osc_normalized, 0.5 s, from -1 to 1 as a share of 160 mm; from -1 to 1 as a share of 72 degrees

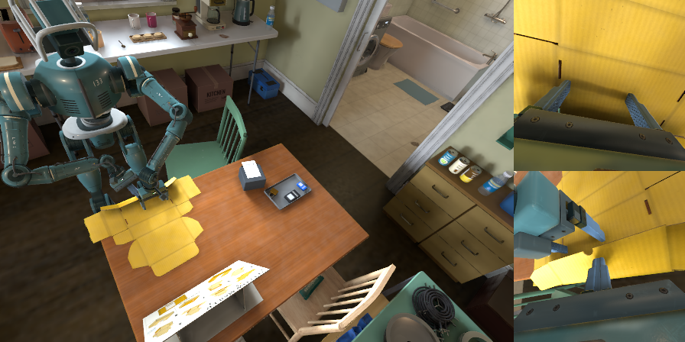R 425 46 36, 61 33 -72, 9 -93 -34, 0. L 487 104 15, 1 0 -100, 4 -100 0, 100. Base. Camera 1241 -14 1147, -47 46 -76, 55 82 16

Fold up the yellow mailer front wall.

[-0.359, -0.146, 0.119, -0.002, 0.013, -0.005, 1.00, 0.000, 0.000, 0.000, 0.000, 0.000, 0.000, -0.82, 0.000, 0.000, 0.000]
